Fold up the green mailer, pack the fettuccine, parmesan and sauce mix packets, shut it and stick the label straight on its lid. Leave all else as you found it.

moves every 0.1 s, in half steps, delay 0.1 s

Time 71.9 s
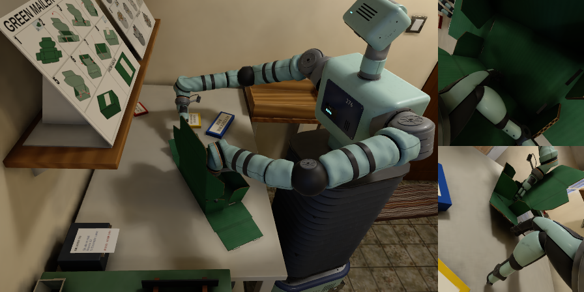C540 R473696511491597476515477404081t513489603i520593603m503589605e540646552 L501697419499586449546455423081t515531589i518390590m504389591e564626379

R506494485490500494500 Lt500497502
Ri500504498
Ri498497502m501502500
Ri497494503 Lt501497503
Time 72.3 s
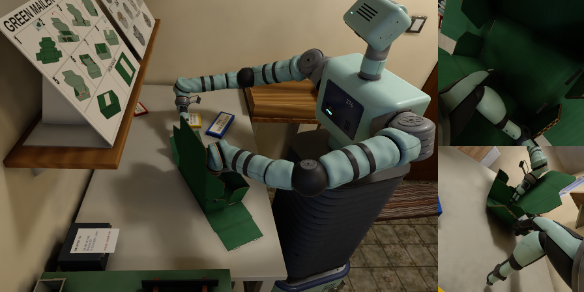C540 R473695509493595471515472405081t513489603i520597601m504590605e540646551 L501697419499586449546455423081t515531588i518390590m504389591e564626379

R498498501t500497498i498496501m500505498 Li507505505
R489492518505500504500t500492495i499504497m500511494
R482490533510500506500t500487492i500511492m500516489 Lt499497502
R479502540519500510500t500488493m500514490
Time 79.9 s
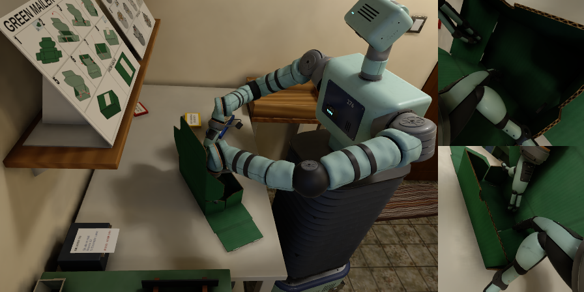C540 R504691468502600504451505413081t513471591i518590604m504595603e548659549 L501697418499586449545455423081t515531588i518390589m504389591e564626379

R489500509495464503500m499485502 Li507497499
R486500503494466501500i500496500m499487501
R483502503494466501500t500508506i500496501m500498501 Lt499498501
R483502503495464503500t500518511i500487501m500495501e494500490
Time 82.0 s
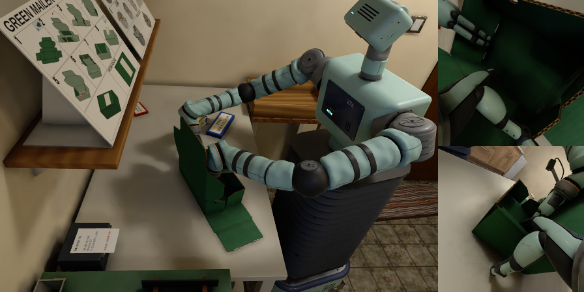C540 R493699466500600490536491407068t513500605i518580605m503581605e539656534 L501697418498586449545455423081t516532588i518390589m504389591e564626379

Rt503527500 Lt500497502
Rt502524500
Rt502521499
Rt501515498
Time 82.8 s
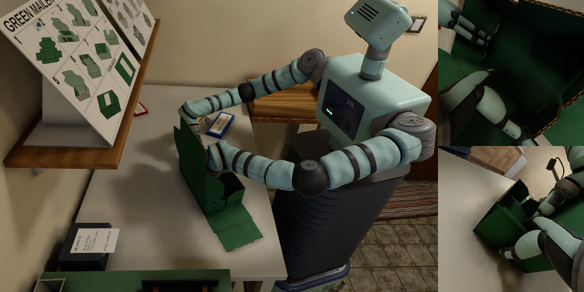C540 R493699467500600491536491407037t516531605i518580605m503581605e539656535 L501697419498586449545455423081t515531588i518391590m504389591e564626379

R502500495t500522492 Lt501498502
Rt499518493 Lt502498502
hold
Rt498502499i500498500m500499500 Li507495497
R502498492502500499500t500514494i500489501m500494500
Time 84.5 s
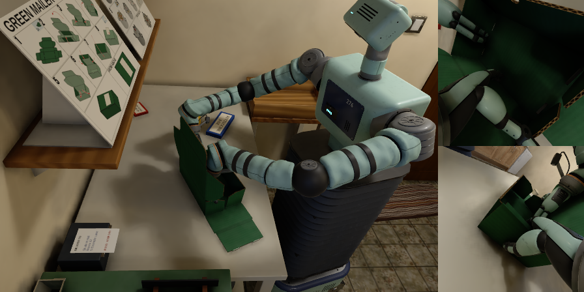C540 R492700469498600497536498407012t515543603i517565606m503568605e539655535 L501697419498586449545455423081t516531589i518391590m504389591e564626379

R501498490t503530483i500486496m500494499 Lt500498501i506493495
R503500489t503530482i500490497
hold
hold
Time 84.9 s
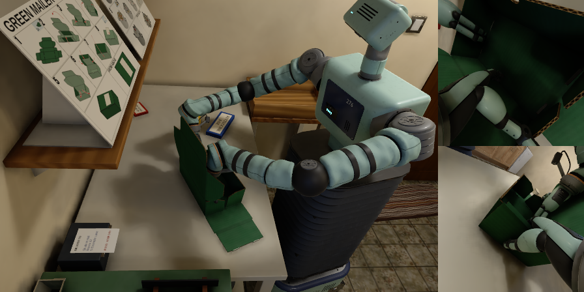C540 R492700470497600497536498407005t515545603i517561605m503563604e539655535 L501697419498586448545454423081t516531588i518391590m504389591e564626379

R502508487 Lt499498502
R502514487
R503518489i500488497m500497499 Lt501498502
R503522489 Lt501498501
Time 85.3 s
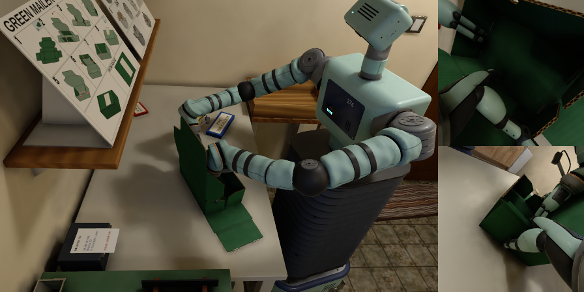C540 R492701470497600496536498407004t515545603i517561604m503563604e539655535 L501697419498586448545454423081t515531589i517390590m504389591e564626379

R502524487t503528482 Li508493495
R503526489 Lt501499501i508493495
R503526489
hold
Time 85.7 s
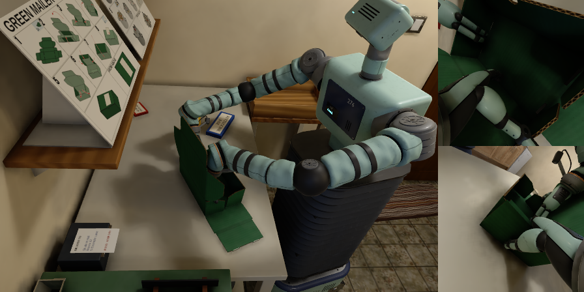C540 R492701470497600496536497407004t514544603i517560604m503563603e539655534 L501697418498585448545454423081t515531589i517390589m504389591e564627379

hold
R501522490t503523487i500492498m500498500 L501518497t499497504i505499500m500503502
R503520489t501508497i500497500m500499500 L501516497t498492508i502507507m500508507
R503516489t500499500i500501500m500501500 L501514497t498488509i501512509m500512509
R503514489i500502500m500502500 L500508496t499493506i502513509m500512508
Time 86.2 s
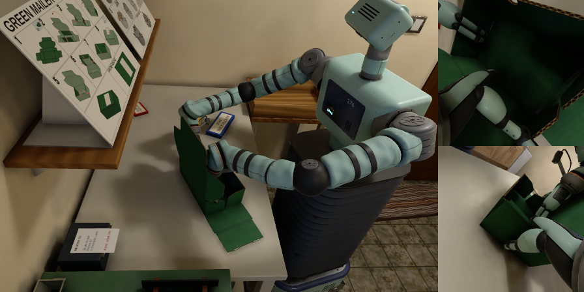C540 R492701469498600496536497407006t513542604i517560604m503562603e539655534 L501697419499585448545454423081t513529592i516391592m504394595e563626379

R501512490t500500499i500503500m500503500 L500486491t500502498i502516511m500513508
R502508492t500500499i500503500m500503500 L502460487i502516510m500511507
R503506494503500501500t500494499i500506500m500506500 L502438495i501508504m500505503e494454494
R505504497t500480499i500512501m500512501 L507432501499498498500t500497501i500508503m500501500
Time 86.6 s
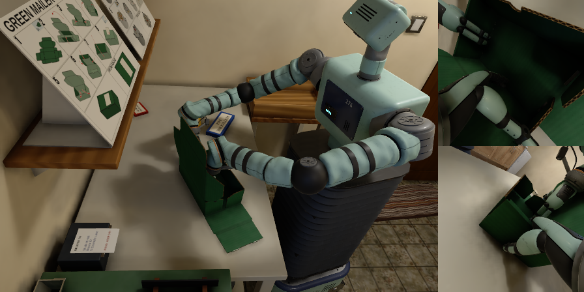C540 R492702468498600495536496407012t513539604i517563604m503566603e539656535 L501691418500584446544451424081t513530591i518407603m503408604e563620378

R506502499t500471499i500517501m500517501 L517440502504490500500t500486508i500513504m500505500
R505500497502500499500t500472500i500515501m500515501 L529452502512482500500t500496503i500499500m500501501
R505498497t499482501i500508500m500508501 L537466500516476500500t500495503i500494498
R505496497i500501500m500501501 L541480500517472502500t500493503
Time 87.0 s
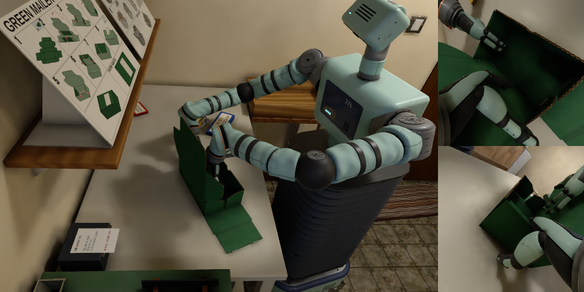C540 R492701468498600495536496407053t513515604i517580605m503582605e539656535 L504680419503586449549455426081t513522598i518418606m503411605e564614373

R503494498i500497500m500497500 L541486500519470501500t500489506
R503488498i500496500m500496500 L542486501519470501500
R504468495498500501500i500496500m500496500 L542486501519470501500
R504446495i501496500m500496500 L542488501519470501500t501498502
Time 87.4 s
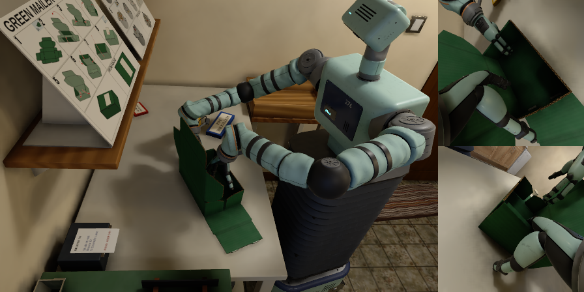C540 R492699468498600496536497407061t512506605i517578605m503581605e539654536 L514676419512593465568466434081t513513602i517411604m503409605e570611362

R503434498i501496500m500496500 L541488500519470501500t500499501
R505432497499500498500i500496500m500495500 L541488500517472502500
R504434495m500495500 L541488500517472502500
R506440490m500496500 L538488499517474502500
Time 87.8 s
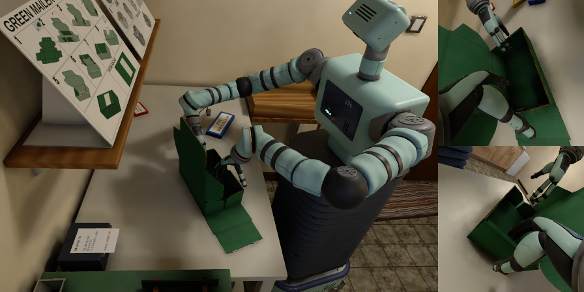C540 R493685467498600495536496407056t512506605i518574605m503576605e535648539 L523674420517597482581476447081t513511603i517411604m503409605e576609354

R521464465502498499500i500499500 L529488486514490504500
R540490436505498497500 L518488471510510506500
R543512430508498498500 L512490464507518508500
R537528440506498499500 L510490460506518506500
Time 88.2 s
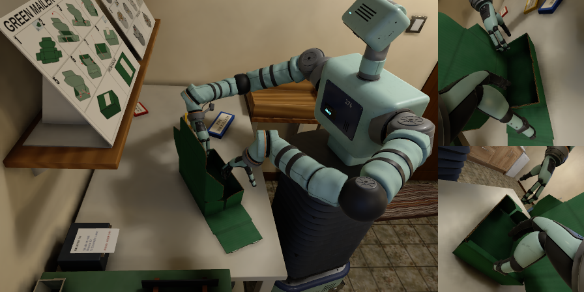C540 R498680457500600498537498407054t512506605i518572605m503573605e533647533 L528671416513599492584484448081t513511603i517411604m503409605e583610346

R523544464 L510488465506518506500
R509558488 L511488466507518508500
R505564497500500500500 L509488467507518508500
R504564500 L508488466507518508500
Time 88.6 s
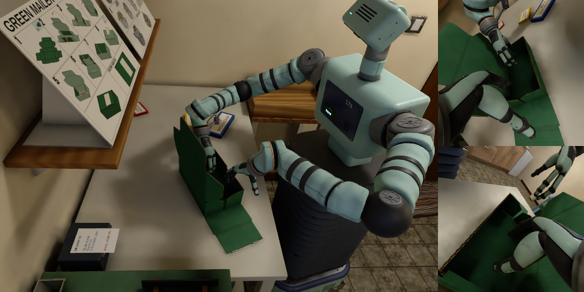C540 R502691451500600500537500407054t512506605i518572605m503573605e536653528 L530669408507600495576492436081t513511603i517411604m503409605e592610340

R503552501e517528481 L500488463505518509500
R502538499 L492486465505518509500
R502528499 L472484479505510504500
R503522501 L458486491503502501500
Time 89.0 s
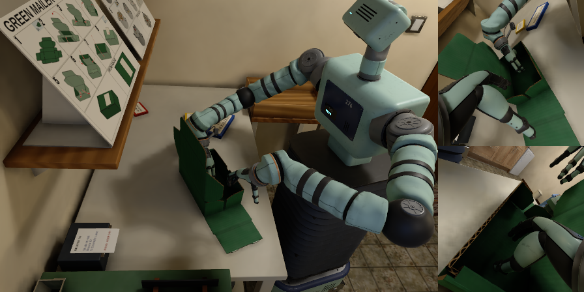C540 R502702450500600500537500407054t512505605i518572605m503572605e538657525 L528667401500600499567499426081t513511603i517411604m503409605e597610337

R502520503t500501500 L468492500
Rt500502500 L487498501
Rt501503500
hold
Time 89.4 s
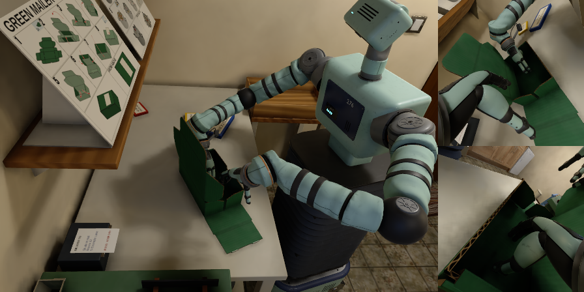C540 R502702450500600499537500407055t512504604i517572605m503571605e538657525 L523665400500600500567500426081t513511603i517411604m503409605e594611339

Rm500502501 L498498501
Rt501504500i500501500
L497498502
L495498503
Rt501505500m500502501
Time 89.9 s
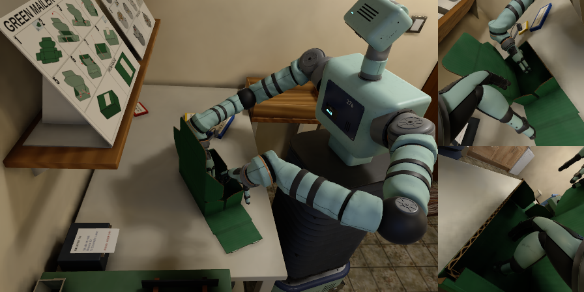C540 R502702450500600499537499407055t513505604i518572605m503572605e538657525 L522665401500600500567500426081t513511603i517411604m503409605e594611339

Rt501505501
hold
Rt501505501m500502502
Rt501506501m500503502 L496500493
Ri500501501 L486500471500502500500
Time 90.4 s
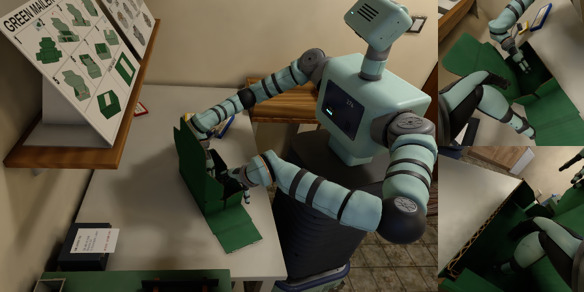C540 R502702450500600500537500407055t513505604i518572605m504572605e538657525 L522665400500600500567500426081t513511603i517411604m503409605e594611339

L478500448
L472500442
Rt500504500i500498500m500499500 L466498448
Rt500510500i500494500m500497500 L457498460
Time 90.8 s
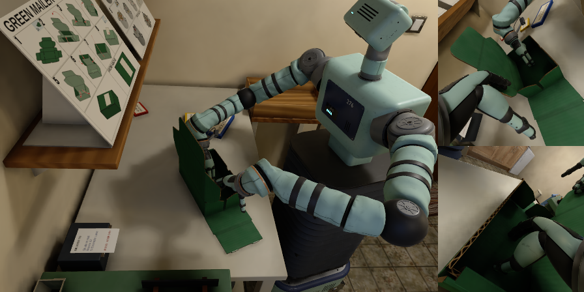C540 R502702450500600499537500407054t513506605i518572606m504572605e538657525 L517666390500600500567500425081t513511603i517411604m504409605e595613339

Rt501517498i500489499m500494499 L462500473
Rt501519498i500488499 L512502498498500501500m499501500e514492492
Rt501517498i500489499 L565508509496502505500
R503520505t500514499i499492499m500501500 L579522485492506507500
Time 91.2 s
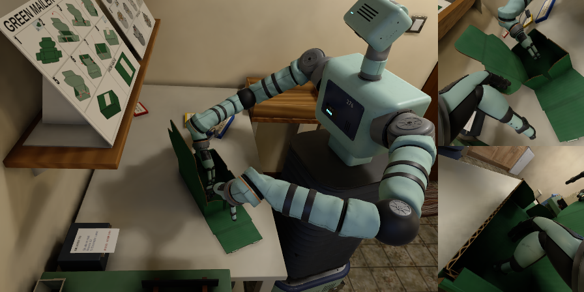C540 R502702450500600500537500407049t513508604i518571605m504567604e538657525 L516666386499600499566500425081t513511603i517411604m503410605e598612337

Rt500508500i499495500 L576536455489510509500
Rt501504500i500497500m500503500 L569542443489512509500
Rt501502501i500498501m500503501 L566542442489512509500
Rt501501501i500499501 L564542443486512508500
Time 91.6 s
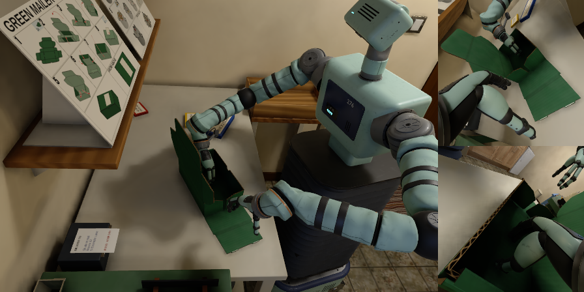C540 R502702450500600500537500407047t512510604i517570605m504569604e538657525 L532674376491599492561499420081t513511603i517411604m503410605e614613330

Rt500500501i500500501 L558546449488512507500
Rt500499500i500501500m500502500 L541556463491508505500
L526566476495506503500
Rm500502500 L510570490e497528502
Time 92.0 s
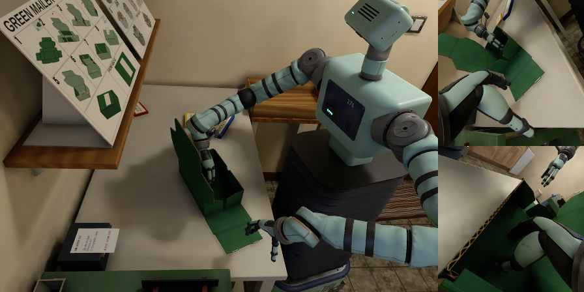C540 R502702450500600500537500407048t512510604i517570605m504570605e538657525 L543686365485598485555496416081t513511603i517411604m503410605e624616329

Rt500498500i500502500 L502564499e489530504
L499534503
L499508503
hold
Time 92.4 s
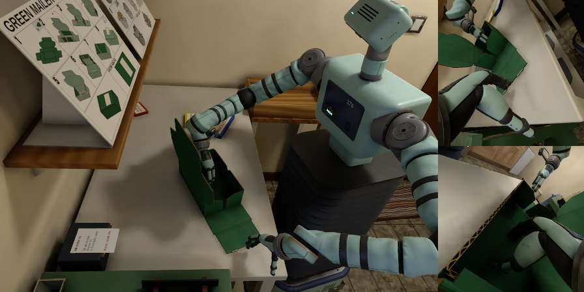C540 R502702450500600500537500407048t512509604i518570605m504570605e538657525 L544697365485598485554495416081t513511603i517411604m503410605e622620329

hold
L498508505498498501500
L496518509
L495522512
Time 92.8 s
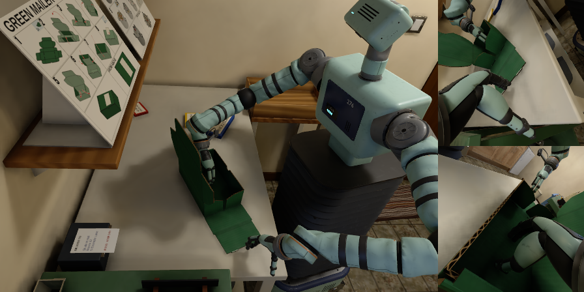C540 R502702450500600500537500407048t512509604i518570605m504570605e538657525 L544699365484597484555495416081t513511603i517411604m503410605e621622330

L496520509
L494510510
L493502513
L493500513
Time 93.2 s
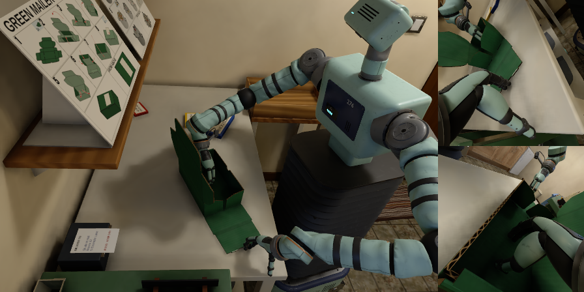C540 R502702450500600500537500407048t512509604i518570605m504570605e538657525 L543702367484597484555495416081t513511603i517411604m503410605e620624330

L493498511
L495498507499500498500i501498499m501499500
L497500506
Li501495498
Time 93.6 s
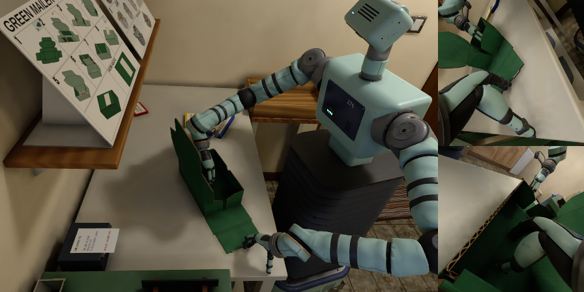C540 R502702450500600500537500407048t512509604i517570605m504570605e538657525 L542702368484597484555495416081t513511603i518414605m503412605e619624331

Li501494498m501497499
L498498504500500500500i501493497m501496499
L498492505509500504500i501492497m501496499
L498484508516500507500i501492497m500496499
L494478510519500510500i501490496m500495499
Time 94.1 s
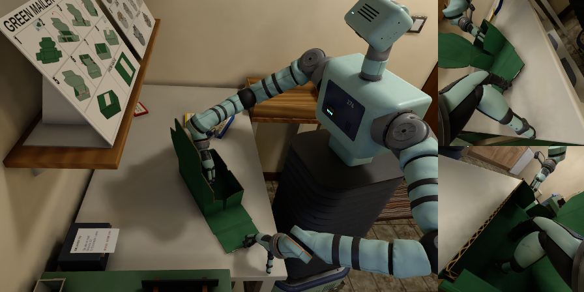C540 R502702450500600500537500407048t512509604i518570605m504570605e538657525 L542701369482598489555501416081t513511603i518415606m504412605e621624330

L493478513522500511500i501489495
L491482517523502512500i501487495m500494499
L490484519521502513500i501486494m500494499
L489488522520500511500i501484493
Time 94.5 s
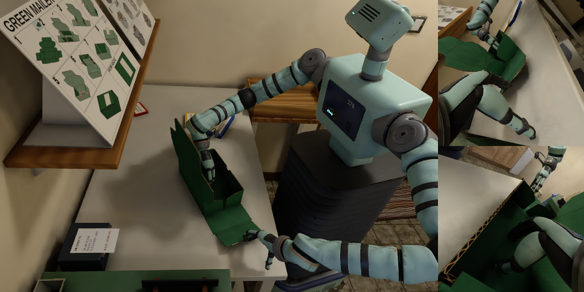C540 R502702450500600500537500407049t512508604i517568605m504570605e538657525 L541696371473596505554520418081t513511603i517416606m503411605e626628330

L489492522518500508500i501484493m501494499
L491496517509500504500i501485493
L494498506503500501500i501496498
Li500504502
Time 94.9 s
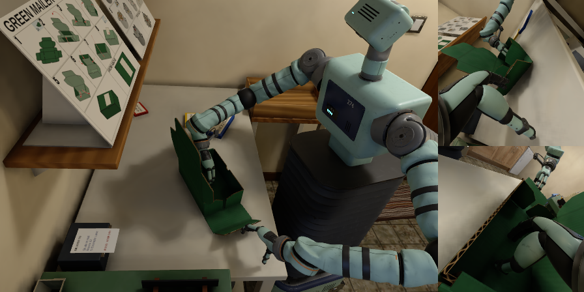C540 R502702450500600500537500407049t512508604i517569605m504571605e538657525 L540695374469594514553529420081t513511603i518404601m504408604e628633331

Li500506503m500498500
L500498500497500499500t500503498i500501500m500495498
L507494484494500497500t500508495i500494496m500489494
L516492468490500494500t502513492i500489492m500483488
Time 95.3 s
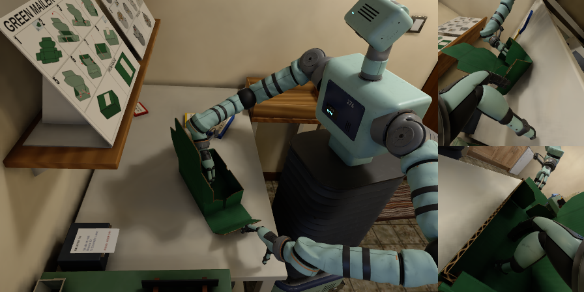C540 R502702450500600500537500407049t512508604i517569605m504571605e538657525 L540695373469594513553528420081t513512602i518408603m504406604e628632331

L520500461483500491500t500511493i500489492m500485488
L519514464476500486500t498507496
L515526473471500485500t498503498i500497498m500501500
L508530482471500485500m500505504e467474498
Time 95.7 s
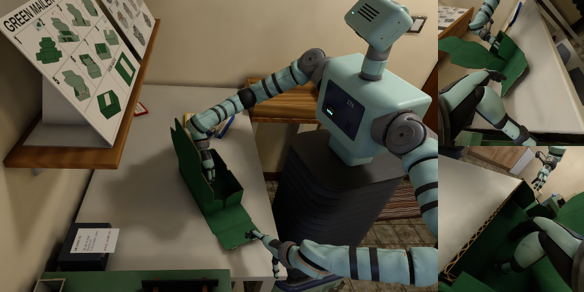C540 R502702450500600500537500407049t512508604i517569605m504571605e538657525 L545698364478597496555509417081t512525595i518397595m504390592e628625329

L499528498477500488500
L493524511484500493500
L489512520498500497500
L488500523513500499500
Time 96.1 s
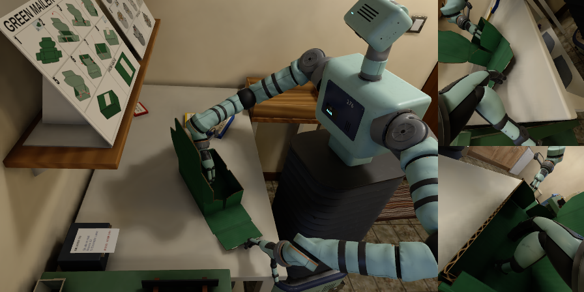C540 R502702450500600500537500407049t512508604i517569605m504571605e538657525 L544703364484598486555497416081t512526594i518397595m504395596e622624330

L489492522525500504500
L489486520531502506500
L484482525533502506500i500496498m500495498
L483480530534502508500i500494497m500493498
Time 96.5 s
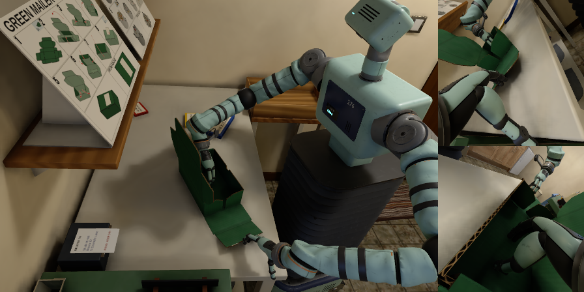C540 R502702450500600500537500407049t512507604i517567605m504570604e538657525 L542701368480598508554517418081t512526594i518401597m503401598e625630331

L481478536532502507500i500493496m501492497
L480472537528504505500i500495497m501492497
L478466538523504503500i500499500
L480462537517502502500i500501501
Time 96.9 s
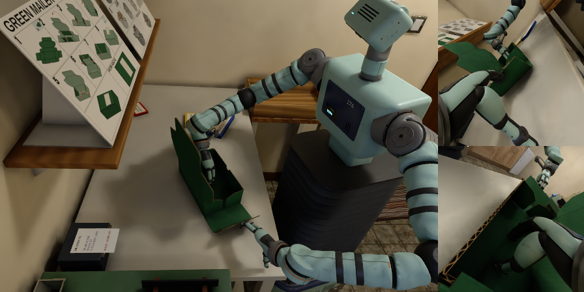C540 R502702450500600500537500407049t512508604i517568605m504571605e538657525 L538695377477593529551537423081t512526595i518394593m503393595e624637333

L488474523
Li500502501m501500500
hold
Lm500501500
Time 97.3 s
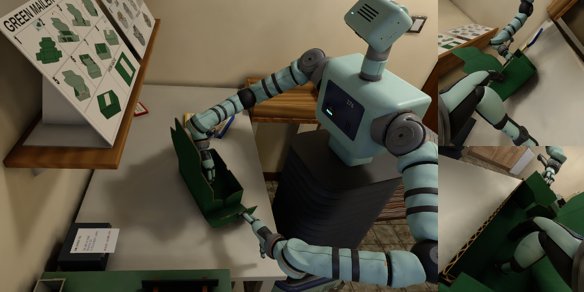C540 R502702450500600500537500407049t512508604i517568605m504571605e538657525 L537691379476592533551540424081t512526594i518396595m504393595e623637333

L497494506t500498501i500503502m500503502
L492476527496502498500t500493505i500509506m500509506
L487456546493504495500t500489507i500512508m500512508
L479448553489504493500i500512507m500512507
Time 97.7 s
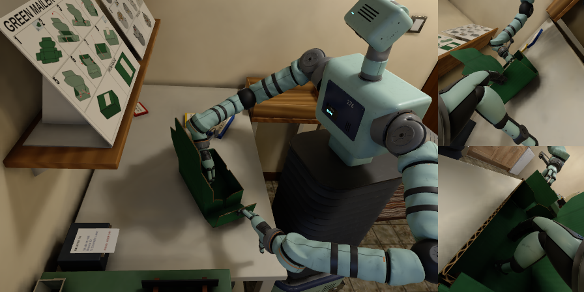C540 R502702450500600500537500407049t512507604i517568605m504571605e538657525 L535687384478593531550538422081t512520599i517404600m503402601e621633332

L472450557487504493500t501493504i500513505m500512505
L467458560484504493500t501493503i501512502m500512502
L464468562482506492500t500490503m500511501
L464478562482506492500t500488502i500504500m500505500
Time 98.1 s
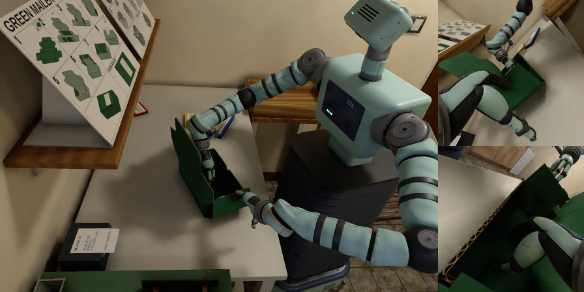C540 R502702450500600500537500407049t512507604i517568605m504571605e538657525 L529678397484597520550525417079t513510603i518420605m503418605e607624334

L467488560484504493500t500496501i500502500m500501500e426468528
L470500556487502493500t500486503i500509501m500506500e433478531
L471510551487502493500t500477502i500515501m500509500
L474522547490502494500
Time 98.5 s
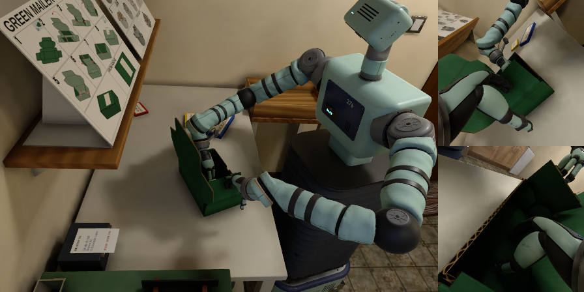C540 R502702450500600500537500407049t512508604i517568605m504571605e538657525 L523678409490599510548514414055t513494607i518429606m503425605e592619341

L477530541492502498500t500506498i500492499m500495500
L484540532m500490500
L488548523t500515498i500482499m500490500
L493550513i500488499m500497500
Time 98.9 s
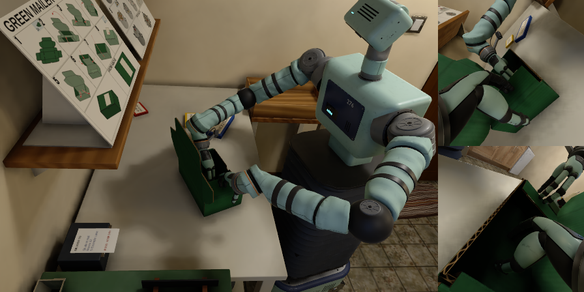C540 R502702450500600500537500407049t512508604i517568605m504571605e538657525 L519686416491599507548510413065t513498605i518422605m503420605e585624347

L498548504501500502500
L497542499503498501500i500499499m500502500
L498538497502496499500i500503500
L499532494498492497500i500504501
